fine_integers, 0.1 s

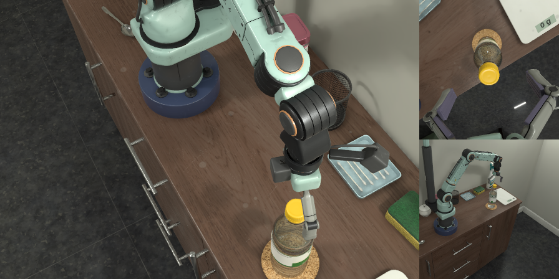R 445 -12 1044, 4 0 -100, 94 -33 4, 92. Camera 691 -229 1714, -50 20 -84, 47 88 -7
44518,-1197,104370,25413,18098,504,9164

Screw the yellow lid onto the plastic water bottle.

43852,-1164,108459,24539,17478,2436,9164
